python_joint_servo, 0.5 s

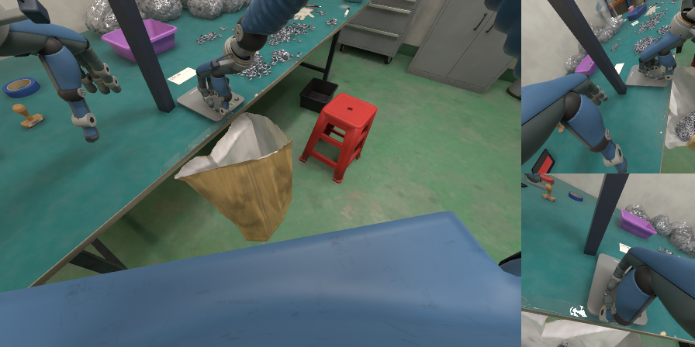R joints 123 1 27 85 -15 -8 -10, 766 33 768, -6 11 -99, 83 55 1, 5, tips 30 53 175, 32 96 177, 11 71 104, -18 68 92. L joints 168 3 -2 129 -6 -1 3, 582 289 942, 0 0 -100, -100 0 0, 154, tips 26 17 196, 37 -167 198, 7 -168 200, -22 -169 194. Torso joints 101. Camera 91 -12 1256, 58 -11 -81, -18 -98 0
right.servo_j([2.144, 0.017, 0.467, 1.487, -0.255, -0.135, -0.171])
right.gripper.move(0.005)
right.move_thumb(0.030, 0.053, 0.175)
right.move_index(0.032, 0.096, 0.177)
right.move_middle(0.011, 0.071, 0.104)
right.move_ring(-0.018, 0.068, 0.092)
left.servo_j([2.932, 0.049, -0.039, 2.255, -0.107, -0.025, 0.045])
left.gripper.move(0.154)
left.move_thumb(0.026, 0.017, 0.196)
left.move_index(0.037, -0.167, 0.198)
left.move_middle(0.007, -0.168, 0.200)
left.move_ring(-0.022, -0.169, 0.194)
torso.move(0.101)

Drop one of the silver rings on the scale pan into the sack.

right.servo_j([2.140, 0.017, 0.466, 1.487, -0.256, -0.134, -0.172])
right.gripper.move(0.002)
right.move_thumb(0.030, 0.055, 0.175)
right.move_index(0.032, 0.094, 0.177)
